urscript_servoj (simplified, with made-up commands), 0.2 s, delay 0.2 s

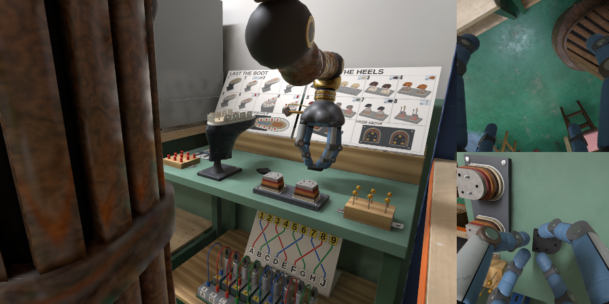R joints 8 7 6 84 -1 -105 45, 514 -343 79, -23 5 -97, 49 -85 -16, 28, tips 0 -20 177, 31 -6 180, -7 28 180, -19 0 177. L joints 98 -36 -51 137 -29 -110 27, 347 353 278, 0 0 -100, 0 -100 0, 195, tips 0 110 179, 110 0 179, 0 -110 179, -110 0 179. Torso joints 651. Base. Camera -295 -320 321, 92 29 -27, 30 -96 0
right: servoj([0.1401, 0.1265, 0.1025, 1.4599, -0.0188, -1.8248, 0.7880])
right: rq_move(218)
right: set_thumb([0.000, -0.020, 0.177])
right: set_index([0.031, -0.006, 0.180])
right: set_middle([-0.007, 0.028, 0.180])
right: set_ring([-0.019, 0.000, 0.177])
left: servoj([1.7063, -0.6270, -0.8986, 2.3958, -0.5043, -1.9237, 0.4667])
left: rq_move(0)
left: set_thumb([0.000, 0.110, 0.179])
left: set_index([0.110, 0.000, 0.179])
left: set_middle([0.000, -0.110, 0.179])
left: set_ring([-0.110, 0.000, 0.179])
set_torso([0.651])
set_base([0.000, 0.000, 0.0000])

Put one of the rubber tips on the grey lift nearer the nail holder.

right: servoj([0.1353, -0.1033, 0.1058, 1.7688, 0.0152, -1.9184, 0.8473])
right: rq_move(237)
right: set_index([0.021, 0.000, 0.176])
right: set_middle([0.000, 0.018, 0.176])
right: set_ring([-0.019, 0.000, 0.176])
left: servoj([1.7069, -0.6265, -0.9005, 2.3939, -0.5047, -1.9229, 0.4681])
set_base([0.000, 0.000, -0.0002])
